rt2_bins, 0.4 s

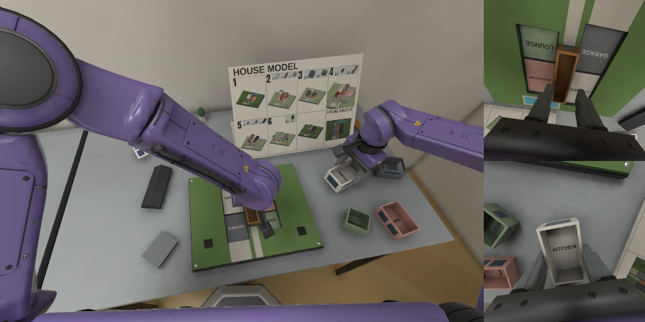R 473 -331 872, 1 0 -100, 89 45 1, 59. L 388 -25 875, 32 5 -95, -13 99 1, 40. Base. Head -1 55. Camera 122 -3 1434, 57 -1 -82, -3 -100 0

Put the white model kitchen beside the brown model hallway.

0 123 170 157 130 120 71 121 145 185 162 135 130 96 48 128 128 128 128 128
